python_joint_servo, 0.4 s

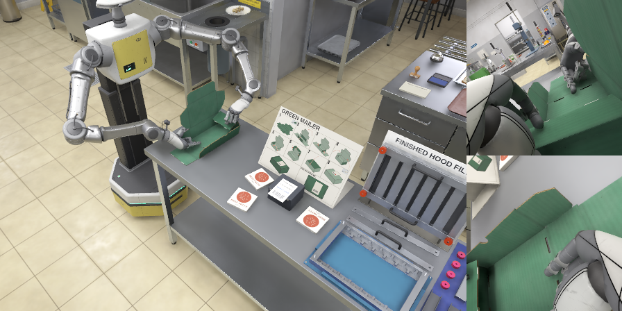R joints 38 50 -65 114 43 -27 133, 590 -27 45, -7 98 -20, 76 -8 -64, 59, tips 10 -2 134, 15 99 138, 7 47 80, -10 43 70. L joints 69 53 -98 68 -8 49 79, 672 156 56, -5 -36 -93, -17 92 -35, 31, tips 14 -14 124, 18 -74 119, 7 -47 74, -11 -44 66. Torso joints 745. Base. Camera 1723 -945 1245, -50 54 -68, 73 68 -1
right.servo_j([0.668, 0.874, -1.127, 1.985, 0.751, -0.472, 2.315])
right.gripper.move(0.059)
right.move_thumb(0.010, -0.002, 0.134)
right.move_index(0.015, 0.099, 0.138)
right.move_middle(0.007, 0.047, 0.080)
right.move_ring(-0.010, 0.043, 0.070)
left.servo_j([1.213, 0.928, -1.710, 1.188, -0.132, 0.858, 1.379])
left.gripper.move(0.031)
left.move_thumb(0.014, -0.014, 0.124)
left.move_index(0.018, -0.074, 0.119)
left.move_middle(0.007, -0.047, 0.074)
left.move_ring(-0.011, -0.044, 0.066)
torso.move(0.745)
base.move(0.000, 0.000, 0.000)

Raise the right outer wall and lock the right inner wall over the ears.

right.servo_j([0.690, 0.874, -1.169, 1.956, 0.826, -0.455, 2.293])
right.gripper.move(0.062)
right.move_thumb(0.011, 0.002, 0.134)
right.move_index(0.004, 0.115, 0.127)
right.move_ring(-0.011, 0.046, 0.074)
left.servo_j([1.038, 0.974, -1.521, 1.273, 0.027, 0.700, 1.325])
left.gripper.move(0.030)
left.move_thumb(0.013, -0.015, 0.124)
left.move_index(0.018, -0.074, 0.120)
torso.move(0.744)
